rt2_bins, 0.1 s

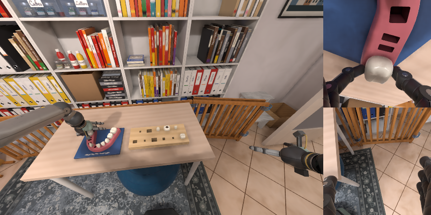R 356 -529 962, 67 -14 -73, -15 -99 5, 126, tips 0 -75 145, 23 74 147, 0 74 147, -23 74 147. L 636 463 806, 32 18 -93, -50 87 0, 38, tips 0 30 145, 23 -93 138, 0 -26 146, -23 -94 136. Base. Camera 137 -6 1442, 75 -5 -66, -7 -100 0

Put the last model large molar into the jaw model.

0 128 128 128 128 128 128 0 128 128 128 128 128 128 128 128 128 128 128 128 128 128 128 128 128 128 183 128 130 128 128 128 128 128 126 128 128 128 128 128 128 128
